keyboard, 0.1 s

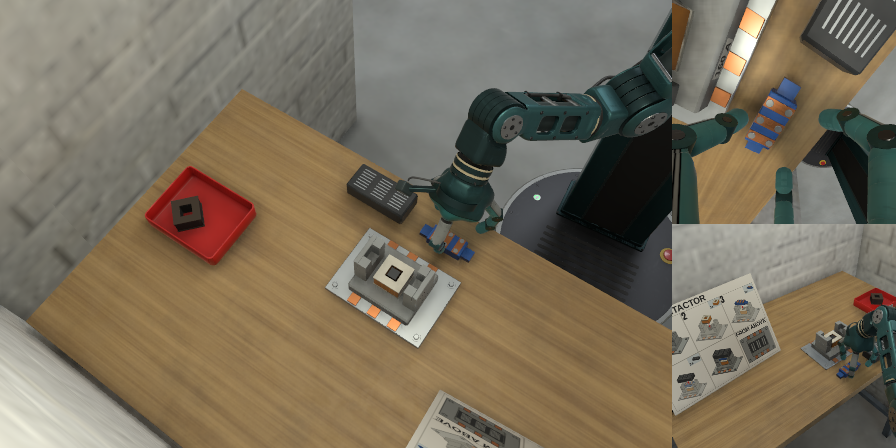R 152 1001 496, 0 100 0, 57 0 82, 76, tips 0 -47 152, 40 23 152, -39 23 152. Base. Camera 1047, -5 89 45, 100 5 0

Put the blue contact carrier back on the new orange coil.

> f2
